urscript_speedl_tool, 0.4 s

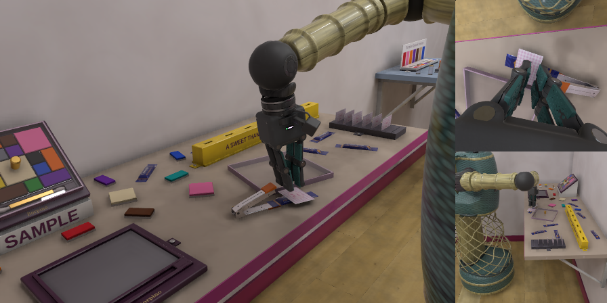R 108 332 721, 14 99 7, -90 16 -41, 13. Base. Camera 388, -2 35 94, 100 5 0

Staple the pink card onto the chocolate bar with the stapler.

speedl(in_tool([-0.001, -0.049, -0.011, 0.06, -0.06, 0.62]), a=5)
rq_move(173)
set_base([0.000, 0.000, 0.000])
